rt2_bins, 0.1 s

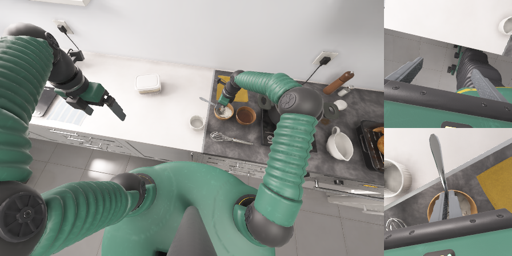R 585 -53 974, 5 20 -98, 97 -25 -1, 7. L 289 350 1280, 0 0 -100, 0 -100 0, 110. Base. Camera 92 11 1740, 39 7 -92, 18 -98 0

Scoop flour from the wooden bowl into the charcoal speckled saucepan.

0 128 130 130 116 133 128 255 128 128 128 128 128 128 0 128 128 128
